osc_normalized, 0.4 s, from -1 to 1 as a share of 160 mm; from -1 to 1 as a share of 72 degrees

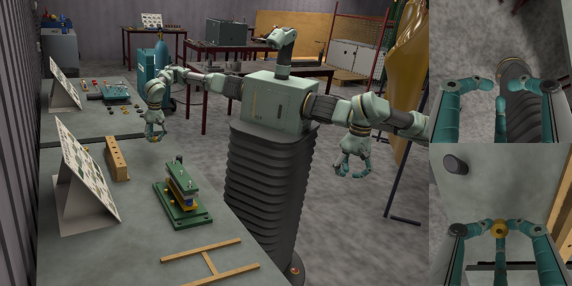R 303 -470 100, 1 -2 -100, 52 -85 2, 25, tips 0 -23 146, 17 10 145, -16 10 145. L 287 395 231, 0 0 -100, 87 -49 0, 27, tips 0 21 132, 19 -11 133, -19 -11 133. Base. Camera 1349 572 753, -76 -51 -41, -58 81 7

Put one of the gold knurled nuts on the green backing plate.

[0.307, 0.478, 0.146, -0.010, -0.007, 0.064, 0.86, 0.000, 0.000, 0.000, 0.000, 0.000, 0.000, 0.000, 0.000, 0.000, 0.001, 0.002, -0.001, 0.000, 0.000, 0.000, 0.62, 0.000, 0.000, 0.000, 0.000, 0.000, 0.000, 0.000, 0.000, 0.000, 0.000, 0.000, 0.000]
